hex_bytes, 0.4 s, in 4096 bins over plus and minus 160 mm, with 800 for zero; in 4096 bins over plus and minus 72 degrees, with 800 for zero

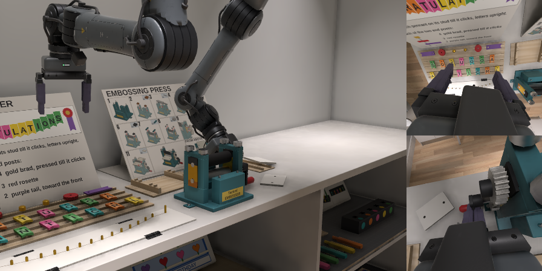R 110 373 1286, 50 71 -50, -71 0 -70, 6. L -337 160 1120, -7 99 7, 88 3 46, 94. Base. Camera 413, 0 20 98, 100 -1 0

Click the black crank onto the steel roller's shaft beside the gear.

7FE88A7FC800800800FFF800800800800800800000800800800
